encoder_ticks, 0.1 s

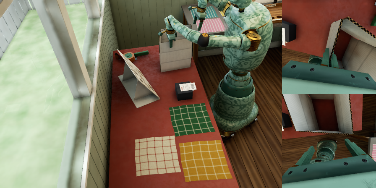R joints 121 40 -79 130 147 -118 124, 363 -128 322, 20 4 -98, 14 -99 -1, 100. L joints 106 2 -83 53 133 -121 101, 586 7 254, 1 -3 -100, 13 -99 3, 3. Torso joints 294. Base. Camera 744 1640 1353, 6 -72 -70, -99 3 -11
3429,2503,1145,3528,3723,707,3458,100,3252,2065,1103,2656,3565,671,3202,3,294,0,0,2048

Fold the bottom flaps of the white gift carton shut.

3424,2498,1139,3532,3712,709,3463,100,3252,2068,1103,2663,3559,676,3203,0,294,0,0,2048
